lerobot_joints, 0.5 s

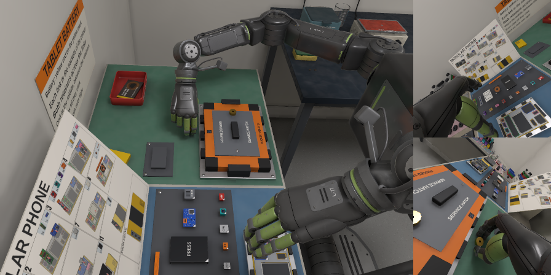R joints 87 38 -91 67 123 -70 -68, 556 -170 6, 0 0 -100, 1 100 0, 19, tips 16 28 124, 24 63 126, 6 63 125, -10 40 66, -21 40 59. L joints 113 70 -72 118 88 -96 47, 409 296 248, 0 0 -100, -100 0 0, 96, tips 15 12 123, 21 -106 124, 4 -106 125, -13 -107 122, -28 -104 102. Torso joints 337. Base. Camera 575 534 710, -7 -68 -73, -100 3 7
{"right_j1.pos": 87.2, "right_j2.pos": 37.9, "right_j3.pos": -91.4, "right_j4.pos": 66.6, "right_j5.pos": 123.2, "right_j6.pos": -69.6, "right_j7.pos": -68.2, "right_grip.pos": 20, "right_thumb_x.pos": 15.5, "right_thumb_y.pos": 28.4, "right_thumb_z.pos": 124.1, "right_index_x.pos": 24.1, "right_index_y.pos": 62.9, "right_index_z.pos": 125.6, "right_middle_x.pos": 5.9, "right_middle_y.pos": 62.6, "right_middle_z.pos": 125.4, "right_ring_x.pos": -10.0, "right_ring_y.pos": 39.8, "right_ring_z.pos": 66.1, "right_little_x.pos": -21.3, "right_little_y.pos": 39.6, "right_little_z.pos": 59.3, "left_j1.pos": 113.5, "left_j2.pos": 70.3, "left_j3.pos": -72.4, "left_j4.pos": 118.4, "left_j5.pos": 88.4, "left_j6.pos": -96.3, "left_j7.pos": 47.4, "left_grip.pos": 100, "left_thumb_x.pos": 15.1, "left_thumb_y.pos": 12.0, "left_thumb_z.pos": 123.1, "left_index_x.pos": 21.1, "left_index_y.pos": -105.7, "left_index_z.pos": 124.2, "left_middle_x.pos": 4.0, "left_middle_y.pos": -106.2, "left_middle_z.pos": 125.3, "left_ring_x.pos": -12.5, "left_ring_y.pos": -106.9, "left_ring_z.pos": 121.5, "left_little_x.pos": -28.1, "left_little_y.pos": -104.4, "left_little_z.pos": 102.2, "t1.pos": 337.3, "forward.pos": 0.0, "left.pos": 0.0, "turn_left.pos": 0.0}

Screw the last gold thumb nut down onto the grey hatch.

{"right_j1.pos": 87.1, "right_j2.pos": 37.9, "right_j3.pos": -91.4, "right_j4.pos": 66.7, "right_j5.pos": 123.1, "right_j6.pos": -69.6, "right_j7.pos": -68.2, "right_grip.pos": 1, "right_thumb_x.pos": 16.1, "right_thumb_y.pos": 35.7, "right_thumb_z.pos": 122.6, "right_index_x.pos": 23.4, "right_index_y.pos": 56.9, "right_index_z.pos": 124.6, "right_middle_x.pos": 6.0, "right_middle_y.pos": 56.8, "right_middle_z.pos": 124.4, "right_ring_x.pos": -10.1, "right_ring_y.pos": 40.3, "right_ring_z.pos": 65.1, "right_little_x.pos": -21.2, "right_little_y.pos": 39.6, "right_little_z.pos": 58.4, "left_j1.pos": 113.5, "left_j2.pos": 70.2, "left_j3.pos": -72.4, "left_j4.pos": 118.3, "left_j5.pos": 88.4, "left_j6.pos": -96.3, "left_j7.pos": 47.4, "left_grip.pos": 100, "left_thumb_x.pos": 15.1, "left_thumb_y.pos": 12.0, "left_thumb_z.pos": 123.1, "left_index_x.pos": 21.1, "left_index_y.pos": -105.6, "left_index_z.pos": 124.2, "left_middle_x.pos": 4.0, "left_middle_y.pos": -106.2, "left_middle_z.pos": 125.3, "left_ring_x.pos": -12.5, "left_ring_y.pos": -106.9, "left_ring_z.pos": 121.5, "left_little_x.pos": -28.1, "left_little_y.pos": -104.4, "left_little_z.pos": 102.2, "t1.pos": 337.3, "forward.pos": 0.1, "left.pos": -0.1, "turn_left.pos": 0.0}
